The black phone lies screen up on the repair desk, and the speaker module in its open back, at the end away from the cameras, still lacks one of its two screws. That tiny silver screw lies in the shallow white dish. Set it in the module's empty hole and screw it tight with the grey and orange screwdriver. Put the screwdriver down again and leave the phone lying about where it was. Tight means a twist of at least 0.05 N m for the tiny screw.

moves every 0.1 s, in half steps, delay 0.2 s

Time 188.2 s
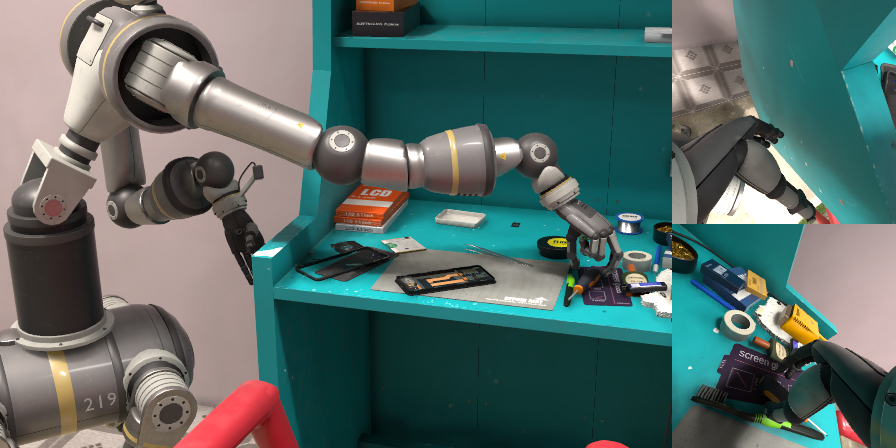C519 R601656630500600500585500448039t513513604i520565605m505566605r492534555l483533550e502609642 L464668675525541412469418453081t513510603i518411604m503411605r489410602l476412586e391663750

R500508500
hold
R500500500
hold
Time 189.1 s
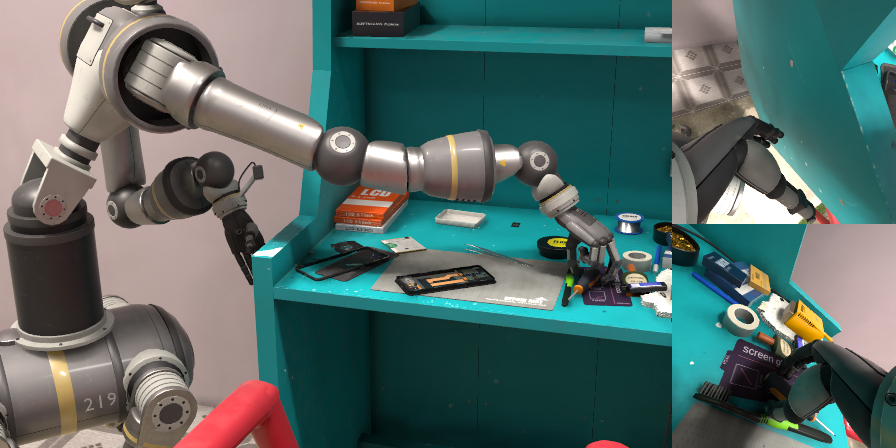C519 R601658630500600500585500448034t513516604i520562605m505563605r492534555l483533550e502609642 L464668675525541412469418453081t513510603i518411604m503411605r489410602l476412586e391663750

Ri500495500m500495500
Rt499503500i500495500m500495500
Rt499504500i500495500m500495500
Ri500495500m500495500
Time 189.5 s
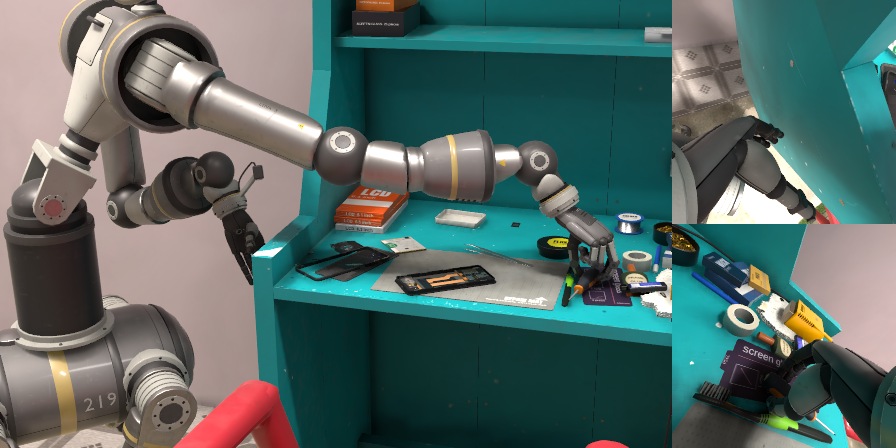C519 R601658630500600500585500448024t513520604i520557605m505557605r492534555l483533550e502609642 L464668675525541412469418453081t513510603i518411604m503411605r489410602l476412586e391663750

Rt500504500i500495500m500495500
Rt500501500i500499500m500499500
Rt501507499i500497499m500498499l500500499
Rt502513496i499495497m500496497r500500497l500500498
Rt502516495i499493497m500494497
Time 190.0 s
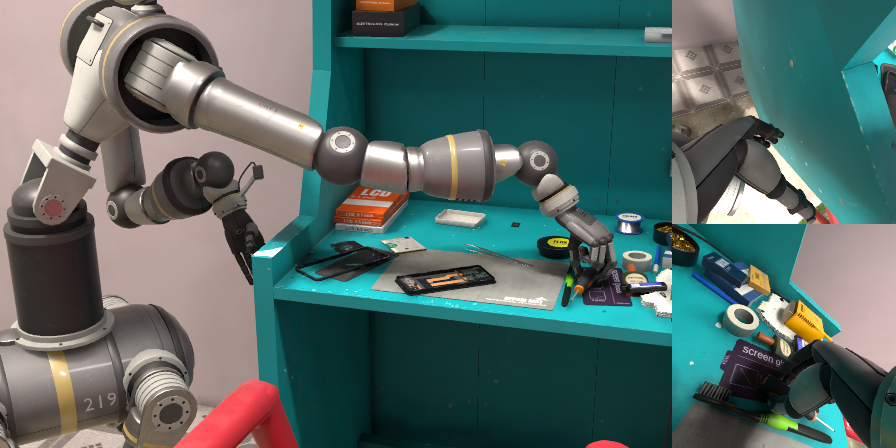C519 R601658630500600500585500448019t512521605i520552606m505553606r492534555l483533550e502609642 L464668675525541412469418453081t513510603i518411604m503411605r489410602l476412586e391663750

Rl500500498
Rt501515496i499491498m499492498r499500498l500500498
Rr499500498
Rm499492497r500500498l501500498
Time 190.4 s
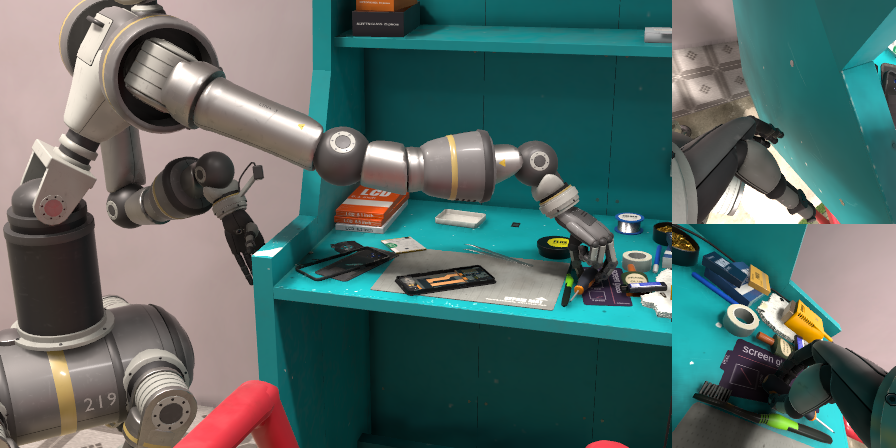C519 R601658630500600500585500448017t513524604i520552605m506553605r492534552l483533548e502609642 L464668675525541412469418453081t513510603i518411604m503411605r489410602l476412586e391663750

hold
Rm500493497r500500498l500501498
R500494500
R500486500
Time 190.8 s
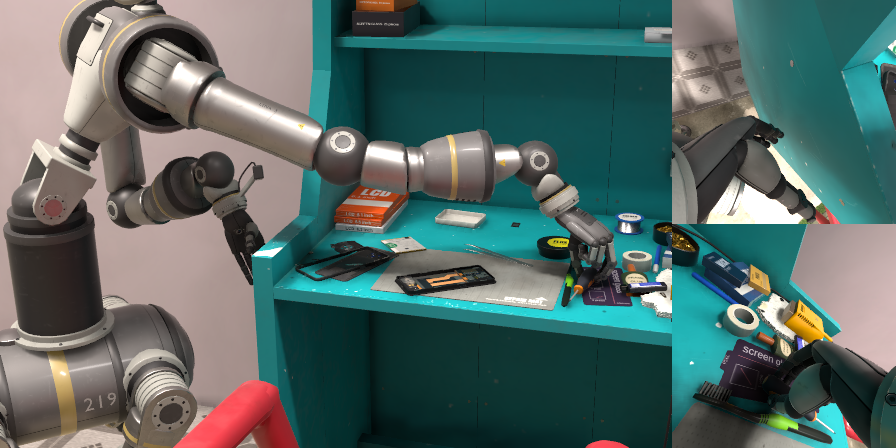C519 R601658630500600500585500448016t513523604i520552605m505552605r492534550l483533546e502609642 L464668675525541412469418453081t513510603i518411604m503411605r489410602l476412586e391663750

R500476500r500501498l500501499
R498466501502500499500
R495460498505500497500
R490460494511498495500
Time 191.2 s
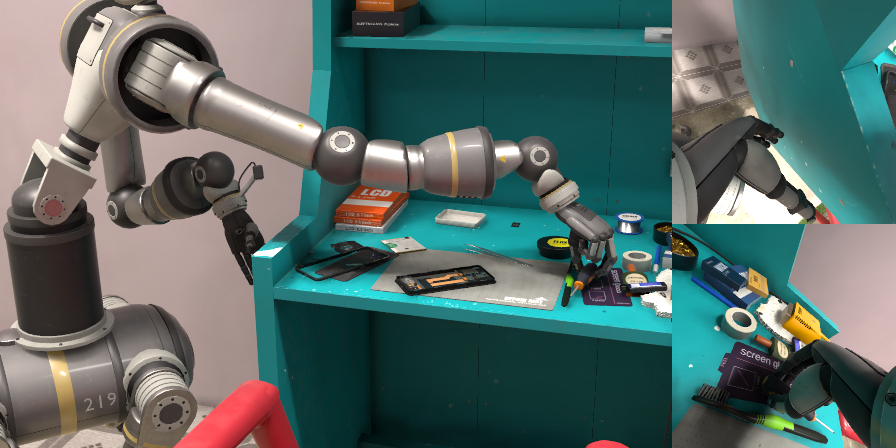C519 R601654630500600500585500448016t513523604i520551605m505552605r492535548l482534544e501608640 L464668675525541412469418453081t513510603i518411604m503411605r489410602l476412586e391663750

R481464489522496491500
R472466485533492485500
R465466480540490482500e443512415
R462466479544490480500
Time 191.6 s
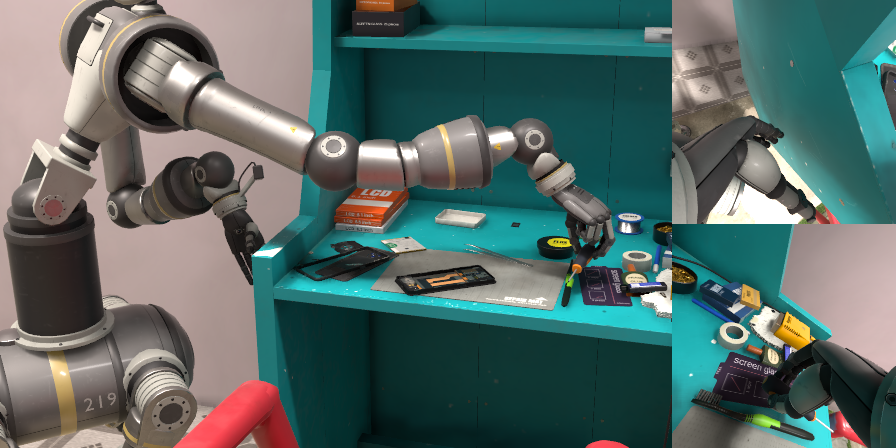C519 R599647629504599509586501449016t513523604i520551605m505552605r492535548l482534544e498609633 L464668675525541412469417453081t513510603i518411604m503411605r489410602l476412586e391663750

R460466480545490479500
R462466479547490478500
R462468479547490478500
R463472481547490478500r500501499l500501499
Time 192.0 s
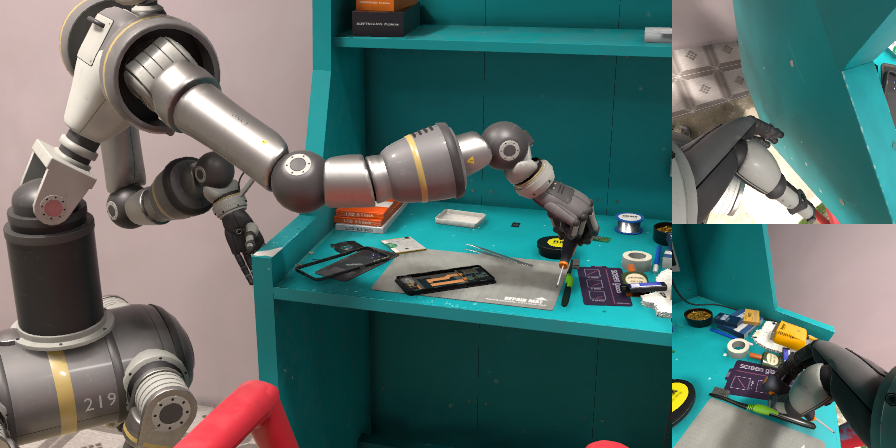C519 R590638626519588544590502457016t513523604i520551605m505552605r492535548l482534544e481612613 L464668675525541412469418453081t513510603i518411604m503411605r489410602l476412586e391663750

R460478480546490481500
R460486478547488483500
R458494479548488484500
R458502479549488486500
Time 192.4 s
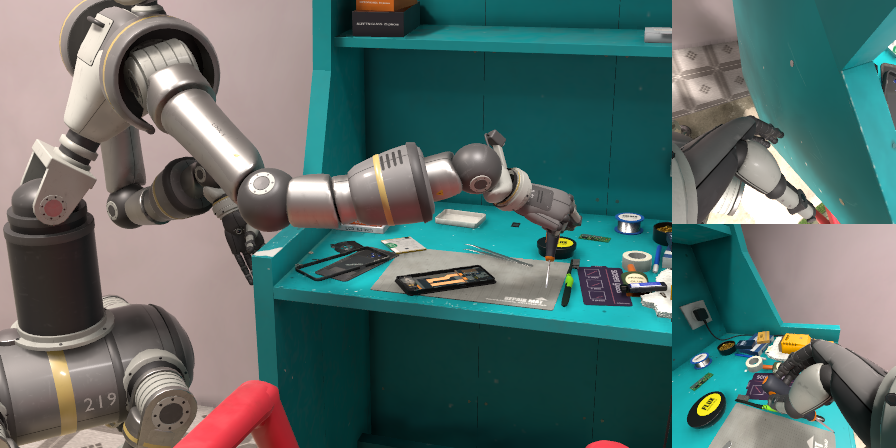C519 R583632623526567569593501464016t512523604i520551605m505552605r492536547l482535543e473617609 L464668675525541412469418453081t513510603i518411604m503411605r489410602l476412586e391663750

R456506480549486486500
R458508479547486487500
R460506483545488488500
R463506485542488490500
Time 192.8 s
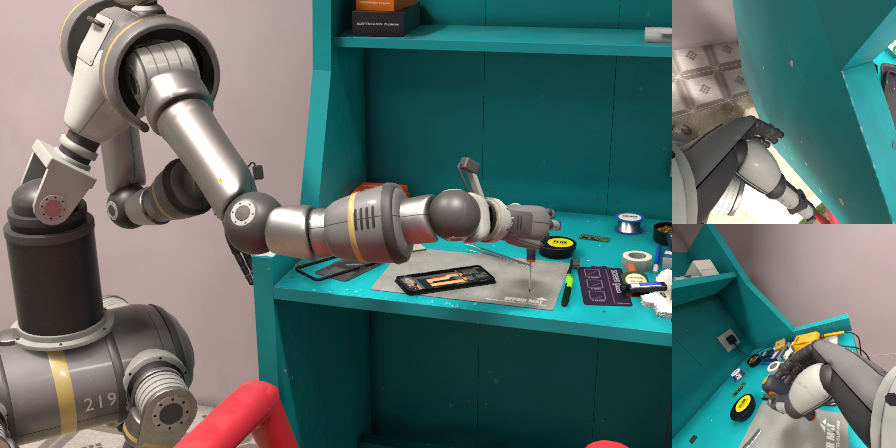C519 R574631619524535591596501474016t512523604i520551605m505552605r492536547l482535543e468627612 L464668675525541412469418453081t513510603i518411604m503411605r489410602l476412586e391663750

R472506490532490493500
R483502493520494494500
R492500497510498497500
hold
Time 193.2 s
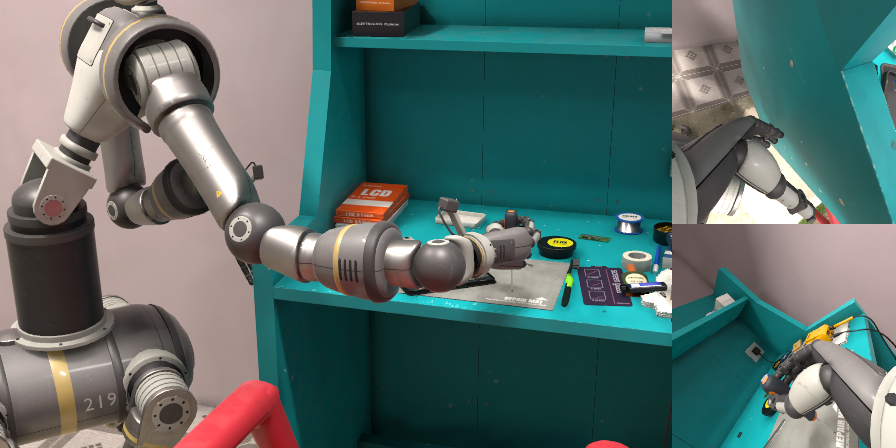C519 R566631616518504598598500482016t512523604i520551605m505552605r492536547l482535543e468632617 L464668675525541412469418453081t513510603i518411604m503411605r489410602l476412586e391663750

hold
hold
R500504500
R500510500
